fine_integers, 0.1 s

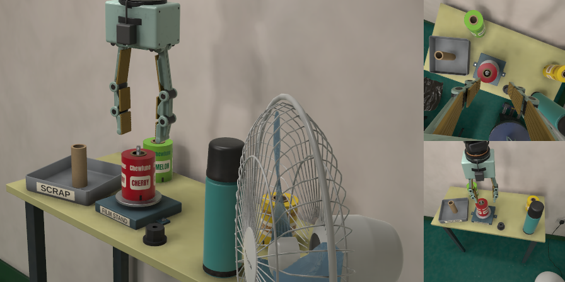R 762 460 201, 0 0 -100, 20 -98 0, 79. Camera -95 -478 590, 71 63 -31, 67 -74 3
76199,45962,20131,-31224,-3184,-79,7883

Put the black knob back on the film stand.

74057,42075,18431,-31189,-3455,58,6793
